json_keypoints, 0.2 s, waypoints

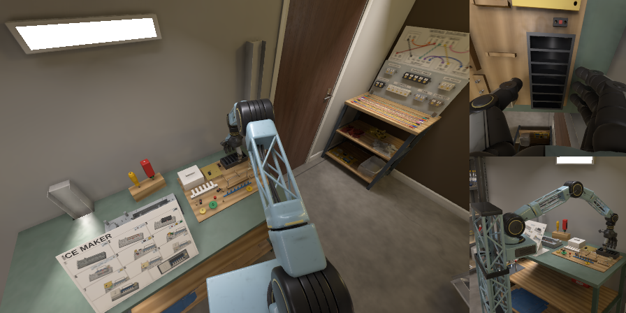R 912 -33 79, 0 0 -100, 95 31 0, 99, tips 0 -62 176, 30 60 178, 0 60 178, -30 60 178. Base. Camera 20 184 928, 71 -17 -69, -24 -97 0
{"arm": {"points": [912.0, -32.8, 198.7, 855.9, -51.1, 78.5, 969.1, -14.8, 78.9], "thumb": [0.0, -62.1, 175.8], "index": [30.3, 60.1, 178.1], "middle": [0.0, 60.1, 177.9], "ring": [-30.3, 60.2, 177.8]}, "base": [0.0, 0.0, 0.000]}

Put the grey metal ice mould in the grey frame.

{"arm": {"points": [912.4, -30.2, 182.5, 856.2, -49.1, 62.3, 970.0, -12.7, 62.7], "thumb": [0.0, -62.5, 175.8], "index": [30.3, 60.4, 178.1], "middle": [0.0, 60.4, 177.9], "ring": [-30.3, 60.6, 177.8]}, "base": [0.3, 0.0, 0.001]}
